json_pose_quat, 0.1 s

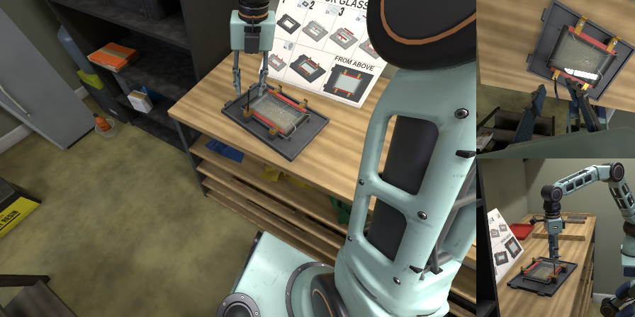R 404 380 1023, 0 -1 -100, 46 -89 1, 50. Base. Head 30 58. Camera -21 170 1392, 46 27 -85, 51 -86 0
{"arm": {"position": [0.404, 0.380, 1.023], "rotation": [0.004, 0.972, 0.234, -0.002], "gripper": 0.050}, "base": [0.000, 0.000, 0.000], "head": [0.530, 1.014]}

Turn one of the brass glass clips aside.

{"arm": {"position": [0.403, 0.381, 1.017], "rotation": [0.004, 0.980, 0.200, -0.002]}}
